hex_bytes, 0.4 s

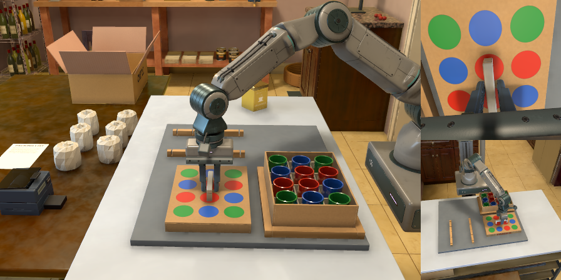R -4 573 933, 1 100 0, -100 0 4, 20. Base. Camera 632, 0 43 90, 100 0 0

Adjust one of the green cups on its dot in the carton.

8546CF50D81C80C9D8D06800800800
